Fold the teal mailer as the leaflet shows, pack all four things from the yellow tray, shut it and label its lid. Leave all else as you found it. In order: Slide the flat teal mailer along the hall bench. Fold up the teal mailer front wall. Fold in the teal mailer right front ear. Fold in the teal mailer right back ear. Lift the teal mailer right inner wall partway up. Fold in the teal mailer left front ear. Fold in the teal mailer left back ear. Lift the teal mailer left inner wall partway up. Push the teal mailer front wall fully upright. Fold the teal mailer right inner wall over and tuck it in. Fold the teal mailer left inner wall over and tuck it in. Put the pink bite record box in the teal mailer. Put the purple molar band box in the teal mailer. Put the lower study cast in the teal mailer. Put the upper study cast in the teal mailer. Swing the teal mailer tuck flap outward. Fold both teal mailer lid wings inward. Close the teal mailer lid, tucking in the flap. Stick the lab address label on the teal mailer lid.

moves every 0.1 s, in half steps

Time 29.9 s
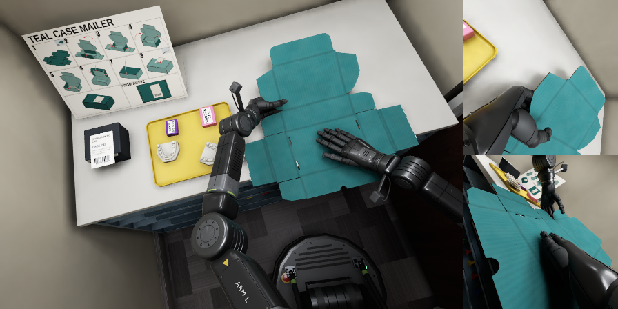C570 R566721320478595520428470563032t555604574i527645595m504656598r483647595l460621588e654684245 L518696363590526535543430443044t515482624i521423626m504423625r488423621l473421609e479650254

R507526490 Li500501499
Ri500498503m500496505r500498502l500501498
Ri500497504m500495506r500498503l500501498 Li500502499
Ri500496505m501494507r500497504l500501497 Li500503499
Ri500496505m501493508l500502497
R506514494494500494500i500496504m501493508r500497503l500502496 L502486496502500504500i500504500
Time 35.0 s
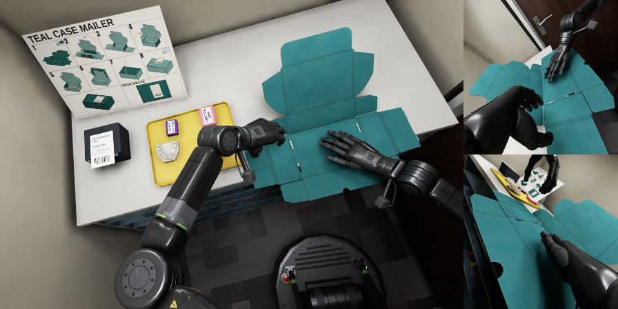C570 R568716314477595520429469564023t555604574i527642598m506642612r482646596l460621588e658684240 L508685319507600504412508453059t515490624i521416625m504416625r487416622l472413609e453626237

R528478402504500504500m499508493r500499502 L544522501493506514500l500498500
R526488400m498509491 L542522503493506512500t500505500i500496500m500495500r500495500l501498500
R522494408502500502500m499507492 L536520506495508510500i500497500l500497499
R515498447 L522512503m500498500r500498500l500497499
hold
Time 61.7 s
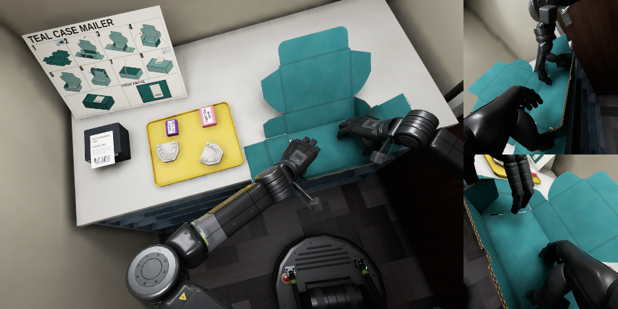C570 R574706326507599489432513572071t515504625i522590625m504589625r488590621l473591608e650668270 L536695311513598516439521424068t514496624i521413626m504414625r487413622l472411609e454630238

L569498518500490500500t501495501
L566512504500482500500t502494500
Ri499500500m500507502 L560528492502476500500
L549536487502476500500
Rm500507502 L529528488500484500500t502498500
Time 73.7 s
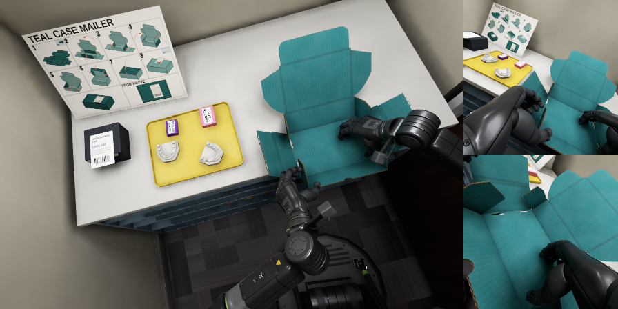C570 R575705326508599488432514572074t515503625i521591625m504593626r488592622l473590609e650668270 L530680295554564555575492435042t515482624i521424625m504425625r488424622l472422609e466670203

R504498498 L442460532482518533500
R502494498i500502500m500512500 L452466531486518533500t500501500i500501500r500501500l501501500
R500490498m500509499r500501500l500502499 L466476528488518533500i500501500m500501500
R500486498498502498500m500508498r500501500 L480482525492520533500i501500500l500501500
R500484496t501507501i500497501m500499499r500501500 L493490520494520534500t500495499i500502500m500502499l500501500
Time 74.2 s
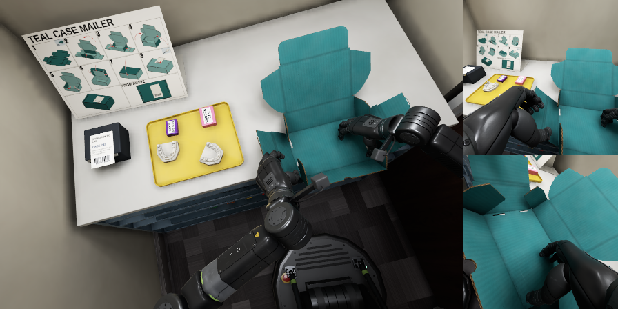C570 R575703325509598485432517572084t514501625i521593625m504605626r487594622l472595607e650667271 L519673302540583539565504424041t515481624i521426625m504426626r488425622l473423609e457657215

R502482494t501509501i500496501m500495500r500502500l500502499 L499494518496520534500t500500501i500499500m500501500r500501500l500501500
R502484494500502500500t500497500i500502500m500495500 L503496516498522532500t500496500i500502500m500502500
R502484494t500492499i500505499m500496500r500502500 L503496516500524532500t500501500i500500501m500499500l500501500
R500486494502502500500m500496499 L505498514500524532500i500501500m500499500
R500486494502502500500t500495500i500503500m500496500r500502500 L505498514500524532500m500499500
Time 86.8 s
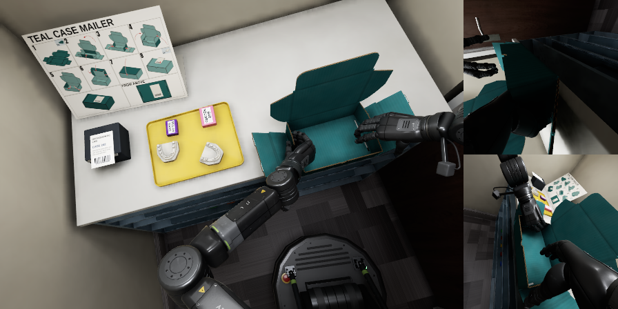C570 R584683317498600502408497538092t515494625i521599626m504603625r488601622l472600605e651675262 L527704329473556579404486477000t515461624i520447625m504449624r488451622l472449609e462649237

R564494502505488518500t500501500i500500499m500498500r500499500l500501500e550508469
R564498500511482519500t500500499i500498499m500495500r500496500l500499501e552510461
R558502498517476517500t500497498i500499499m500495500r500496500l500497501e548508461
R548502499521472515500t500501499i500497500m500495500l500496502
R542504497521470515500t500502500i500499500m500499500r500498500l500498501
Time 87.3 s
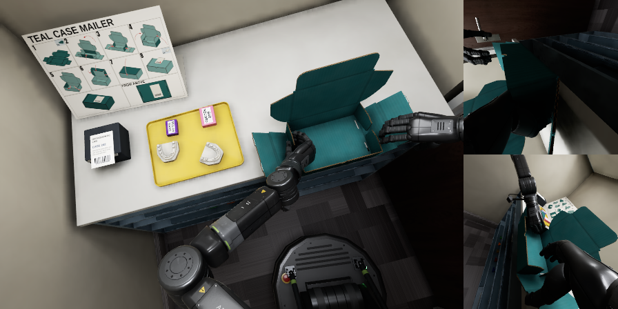C570 R597683318482597513404479519082t515498624i521595625m504596625r488595622l472596607e664676253 L527704329473555579404486477000t515461624i520447625m504449624r488451622l472449609e462649237

R538504498523470515500t500511501i500493500m500497500r500498500l500498501
R536504498523472513500t500502500i500498500l501500500
R534502500525472513500t500502500m500499500r500497500l500498501
R534502500525472513500t500510500i500495500m500496500r500498500
R540502500527476512500t500499500i500501500m499500500r500497500l500497501
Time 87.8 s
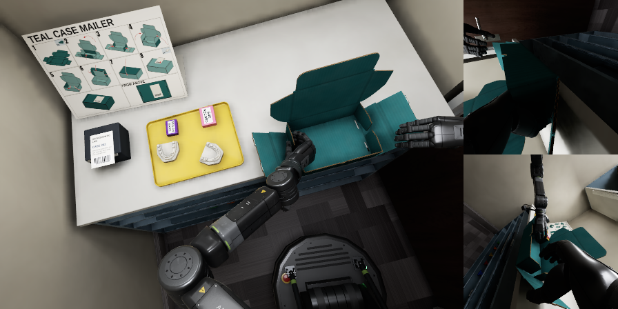C570 R606684318465590526406467489068t515508625i521589626m504592625r488592622l472594608e671676247 L527704329473555579404486477000t515461624i520447625m504449624r488451622l472449609e462649237

R546504497529482514500t500506500i500496500m500497500
R550512497527494514500t500496499i501500500m500498500
R548526495523510517500t500501500i500499500m500499500r500499500l500499500
R544540491519524517500t500507500i500495500m500497500r500499500
R535546488513532517500t500499500i500500499r500499500
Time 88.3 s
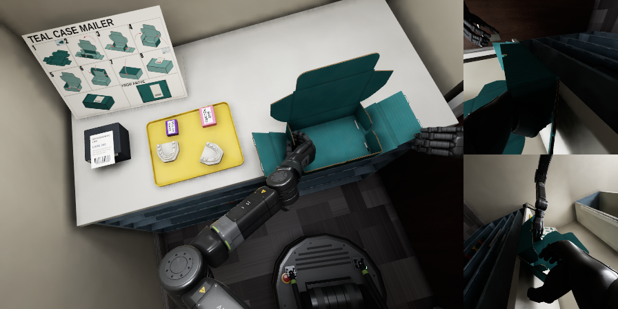C570 R618689317456577546411457486063t515510625i521586626m504590625r488590622l472591608e674680232 L527704329473555579404486477000t515461624i520447625m504449624r488451622l472449609e462649236

R529550488509536517500t500499500i500501500m500499500r500499500l500499501
R523550491507536518500t500495499i500502500m500499500r500499500l501497501
R519550491503536516500t500498499m500499500r500498500l500499501
R513544491497534516500t500499500i500499500r500499500
R507540492491534517500t500503500i500499500r500499500
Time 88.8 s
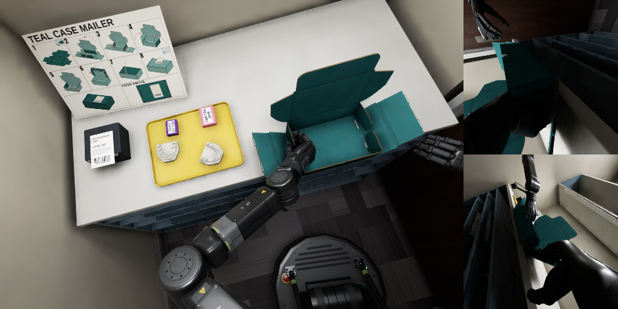C570 R624701315462570561418444512067t515506624i521588625m504588625r488588622l472590609e665687212 L527704328473555579404486477000t515461624i520447625m504449624r488451622l472449609e462649236

R504536494487534515500t500501500i500499500m500499500l500499500
R498532498485534515500t500503500i500499500r500499500
R494526500483532513500t500499500i500499500m500499500e454510469
R494518502485524511500m500499500
R496508500t500499500
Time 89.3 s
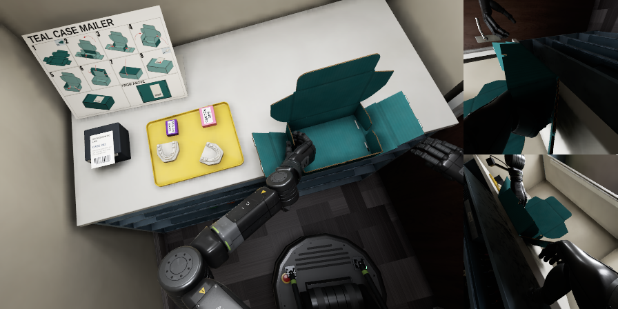C570 R624708315469574560431439539065t515507624i521587625m504587625r488587622l472589609e655690203 L527704328473555579404486477000t515461624i520447625m504449624r488451622l472449609e462649236

hold
hold
hold
R490500533
R482500565t500501500r500499500l500499500
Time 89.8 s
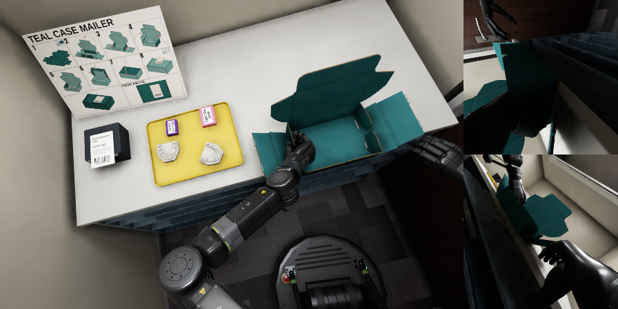C570 R623708318469574560431439539065t515507624i521586625m504587625r488587622l472589609e654690204 L527704328473555579404486477000t515461624i520447625m504449624r488451622l472449609e462649236

R475500584i500499500m500499500
R475498582500498498500t500502500i500498500m500498500r500498500l500498500
R477486557506488494500t500505500i500497500l500499500 Li500509496m500503498r499500500
R482470531511478491500t500502500i500498500m500498500r500498500l500499500
R485462513515470487500t500504500i500498500
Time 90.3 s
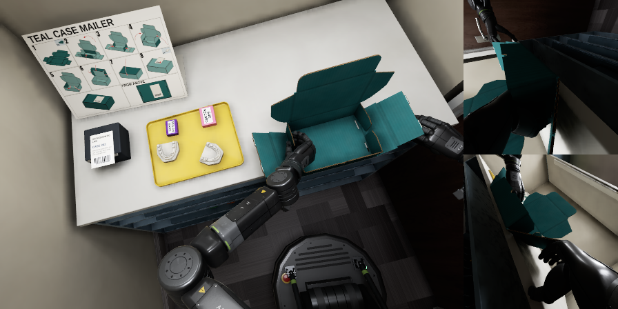C570 R617705333466572560425440529059t515511624i521584625m504584625r488585622l473586609e654690222 L527704328473556579404486477000t515461624i521448625m504449624r487451622l472449609e462649236

R483460509515468485500t499500500m500498500r500498500l500499500
R479460509515466483500t500499500
R475460512513466483500t500499500r500498500l500498500
R471464516507466482500t500501500i500499500m500499500l500499500
R467466518501466480500t500502500i500498500m500498500r500498500l500498500
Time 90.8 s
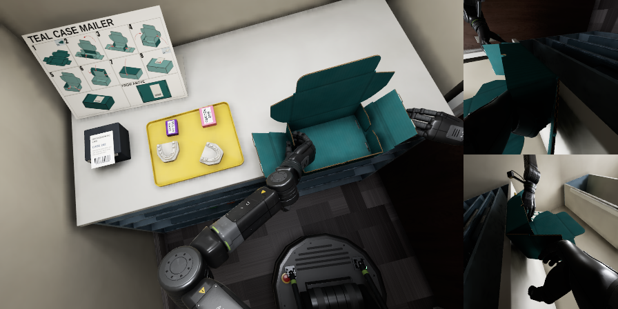C570 R611696336460572557413452499056t515511624i521582625m504582625r488583622l473584609e661685236 L527704328473555579404486477000t515461624i521448625m504449624r487451622l472449609e462649236

R461466522499466480500t500505500i500498500l500499500
R455466523497466480500t501510500i500495500m500497500r500498500l500498500
R447460519497470480500t501515498i500492499m500496499l500499500 Lm501502499r501501499
R437452514495476480500t500509499r500498500l500499500
R430452504497486478500t499494500i500502500m499500500l500499500
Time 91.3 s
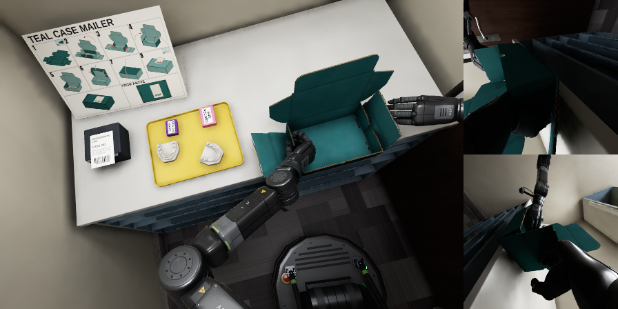C570 R598686340460581544408467477036t516525623i521574625m504577625r488580622l473582609e660676256 L527704329473556579404486477000t515461624i521447625m504449624r488451621l472449609e462649236

R426456497499494476500t499491501i500504501m500501501l500498500
R427478490501500480500m500501501
R431498490503500484500r500499500e461500516
R439524492503500490500i500501500
R449542493502500492500i501507501
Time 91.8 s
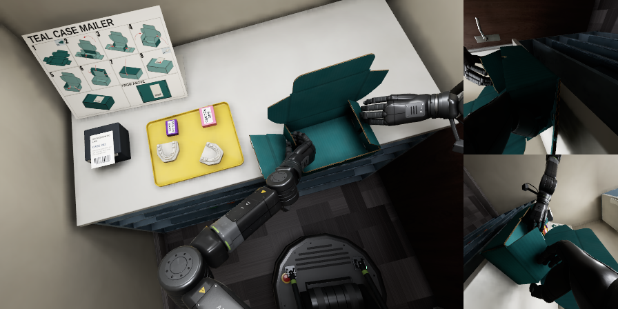C570 R583685339472585545405481476044t515516624i520571624m504578626r488579622l473581609e652673263 L527704328473556579404486477000t516461624i521447625m505449624r488451621l472449609e462649236

R466554496496498492500i501509501m500499500
R482560501491498491500t500502500i501506501m500497500r500497500l500498500
R496556504489498489500t501505500i500499500m500498499 Lt501486495r500501500
R502550504487498487500t501510499i500492499m500498499r500496500l500496500
R502544504485498483500t501510498i500491499m500498499r500494500l500493500
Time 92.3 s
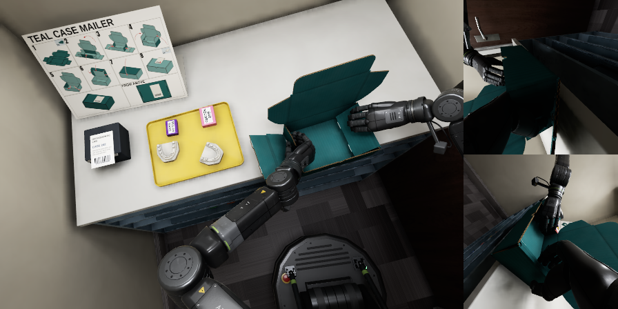C570 R579698339480591537404488476037t515523624i520573625m504575625r488575622l472577609e647673265 L527704328473556578404486477000t516461624i521447625m505449624r488452621l472449609e462649236

R500540504483498479500t500503500i501495500m500499500
R500536506477500477500t500499500m500501500
R498528506475500478500t500501500i500495500m500498500r500496500l500496500
R498516504481500483500t500503499m500497500r500496500
Rt500504499i500494499
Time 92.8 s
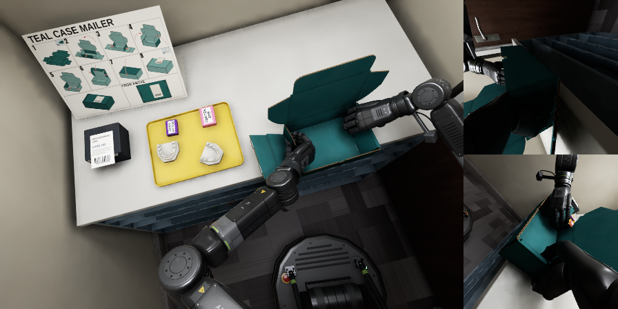C570 R579705340495598520403500476030t516527623i521570625m504573625r488568622l472570609e641667273 L527704328473556578404486477000t516461624i521447625m505449624r488452621l472449609e462649236

Rt499495501i500502500r499505500l500505500
R504502500i500503501m500500501
Ri500503500r500506499
Rt500499500i500501500m500501500r500499500l500499500 Li499510496r500502499
R496498504502496500500t500505501i500499500r500495500l500495500
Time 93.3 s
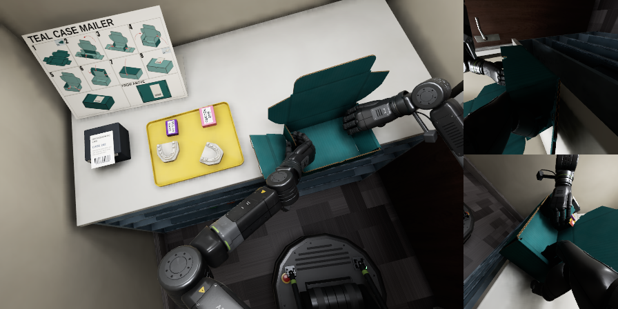C570 R579705340495598520403500476037t515522624i521574625m504573625r487573622l472574609e641666273 L527704328473556578404486477000t516461624i521447625m505449624r488452621l472449609e462649236

R489496511500492500500t500505500i500499500r500495500l500495500
R489496513500492500500i500499500r500495500l500495500
R498494508t500505500r501500500l500495500
R504494502t500501500i500498500r500499500l500501500
R508494502t501515496i500490498m500496499r500497499
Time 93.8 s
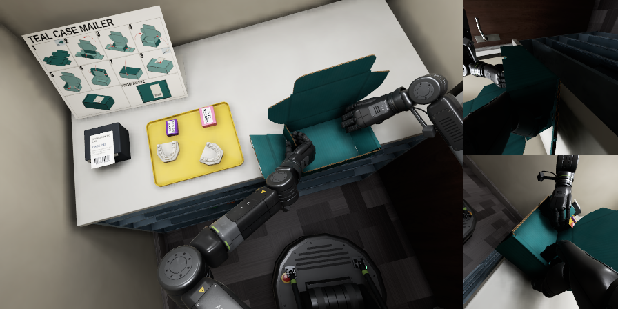C570 R578705342495598520404500472032t515527624i521574626m504573625r488569622l472568609e638664275 L527704328473556579404486477000t516461624i521447625m505449624r487452621l472449609e462649236

R508494502t503528489i499482495m500492498r500495499
R508494502t504534484i499478493m500490497r500494498
R504494502t503530486
R506494502t503530487i499479494m500491498r500495499l500498500
Rl500497500
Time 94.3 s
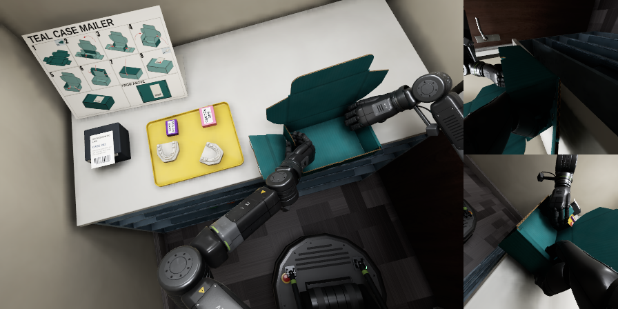C570 R580704343495598520404500472011t515539621i520565624m504565623r487565621l472569609e639664276 L527704328473556579404486477000t516461624i521447625m505449624r487453621l472449609e462649236

Ri500482494m500493498r501495499l500496500
Rt504525488i500484495m500493499r501495499l501496500
Ri500484495m500494499r500497500l501496500 Lt500486495i499511495m500501500
Rt504524488m501494498
Rt504526487i499483494m501493497l500497500
R496496496r500496499
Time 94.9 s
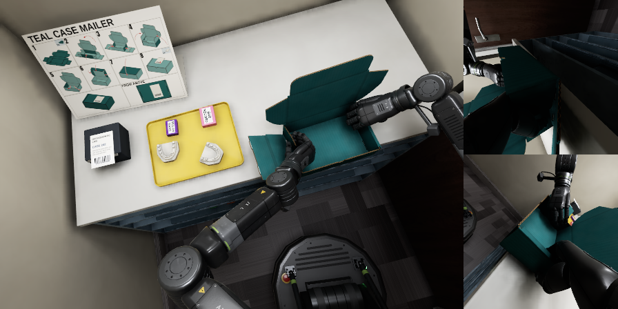C570 R581704343495598520404500472004t515542621i521560624m504561623r488562621l473563609e640664276 L527704328473556579404486477000t516461624i521446625m504449624r488453620l472449609e462649236

R496494496m500493498l500498500
R496492496
R498492496
Rt505527486r501496499l500498499
hold
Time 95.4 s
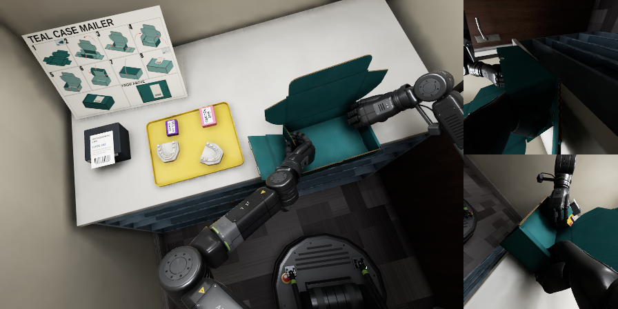C570 R580703342495598520404501471004t515542622i520560624m504561624r488561621l472561609e640663276 L527704328473555579404486477000t516461624i521446625m504449624r488453620l472449609e462649236

hold
R498500496514500505500t504524488i500486494
R498502496529500510500t503518492i500489496m500496498l500499500
R500502492537500512500t502515494i500491497m500497498r500497499l501500500
R500500492537500512500t502512496i500493498m500498499
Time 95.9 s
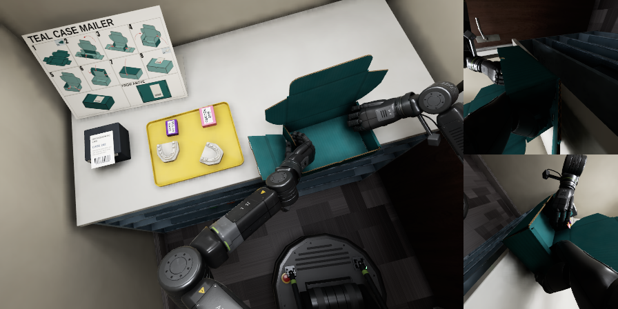C570 R580703342489592537404501471005t515541622i521560624m504561624r488561621l473562609e644669271 L527704328473555579404486477000t516461624i521446625m504449624r488453620l472449609e462649236

R500502492537500512500t502510497i500494498
R500504494537500512500t501509497i500495499m500499500r500498499
R500504494537500512500t501510497m500498500l499500500
R500504494537500512500
R502506496537500512500t501510497
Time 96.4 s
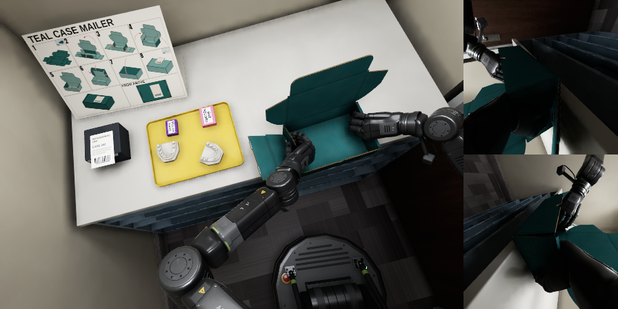C570 R580704342481575564404500472006t515539623i521559625m504560624r488560621l472562609e651677258 L527704328473555579404486477000t515461624i521446625m504449624r488453620l472449609e462649236

R500504496535500510500 Lt499487495
R500502498524500507500r500499500
Rt498510497
hold
Rt497510496r500499499
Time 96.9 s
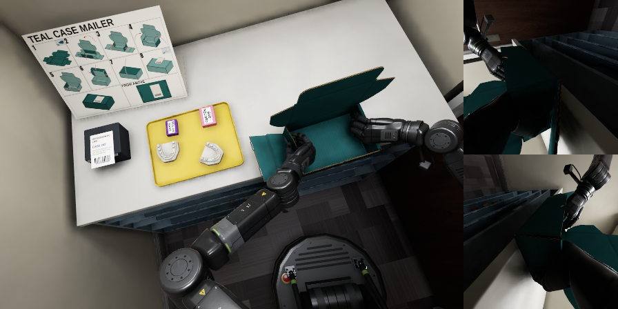C570 R580703342479565573404500472006t517539624i521559625m504560624r488560621l472562609e653681252 L527704328473554579404486477000t515461624i521446625m504449624r488453620l472449609e462650236

Rt496511496
R498506500
R498512500
R500518500m500498499
R500522500
R500528500i500496499
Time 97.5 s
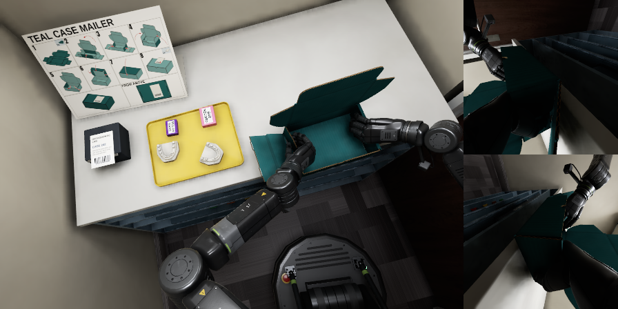C570 R580704342479566572404500472006t516539624i521559625m504560624r488560620l472562609e653681252 L527704328473554579404486477000t515461624i521446625m504449624r488453620l472449609e462650236

R500532500
R500534500t501512495i499495498m500498500r500501501
R500536500
R500538500
Rr500499500
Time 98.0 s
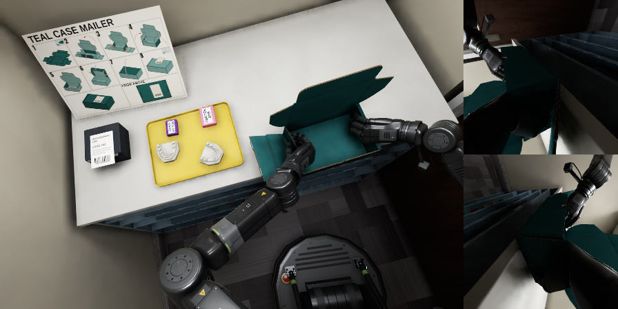C570 R580704342480567572404500473005t515539623i520558624m504559624r488561621l472562609e652680253 L527704328473555579404486477000t515461624i521446625m504449624r488453621l472449609e462650236

R502540500i500495499
hold
hold
hold
Lt500488496r501502499
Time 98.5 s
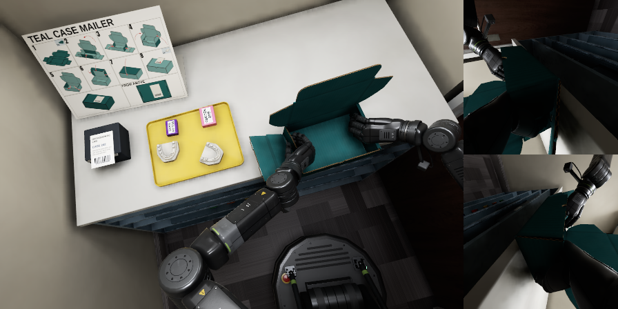C570 R580705342480567571404500473005t515539623i521558625m504560624r488560621l472562609e652680253 L527704328473555579404486477000t515461624i521446625m504449624r488453621l472449609e462650236

Le509534475
Le514554463
Le519562457
Le524562458
Le529562458
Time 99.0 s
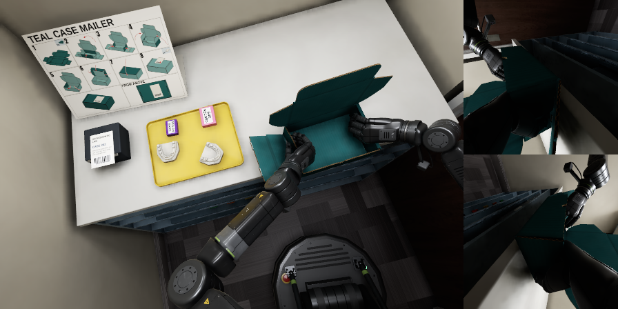C570 R580705342480567571404500473005t515539623i521558625m504559624r488560621l472562609e652680253 L527704328473555579404486477000t516461624i521447625m504449624r488453620l472449609e465659230

Le533560458
Le539560458
Le545562457
Le552562459
Le558560460
